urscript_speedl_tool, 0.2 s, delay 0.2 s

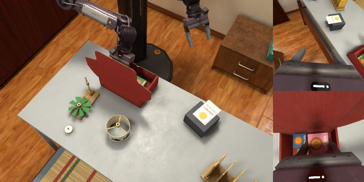R -114 1089 735, -26 88 -40, -83 0 55, 63. L 285 1001 856, 26 77 -59, -91 0 -40, 88. Base. Camera 1205, -2 87 50, 100 2 0

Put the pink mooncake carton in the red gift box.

speedl(in_tool([-0.026, 0.001, 0.116, 0.00, 0.00, 0.00]), a=5) # right
rq_move(131) # right
speedl(in_tool([0.000, 0.000, 0.000, 0.00, 0.00, 0.00]), a=5) # left
rq_move(50) # left
set_base([0.000, 0.000, 0.00])
